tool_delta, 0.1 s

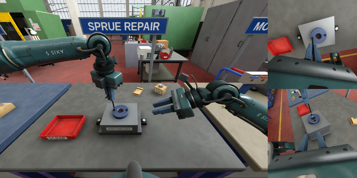R 91 272 256, -82 54 19, 23 1 97, 30. L -100 249 299, 1 100 3, 89 1 -45, 4. Base. Head 0 34. Camera 441, 0 57 82, 100 0 0

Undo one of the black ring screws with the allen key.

R500500500 L501496500499500558496 B500500500 E501500
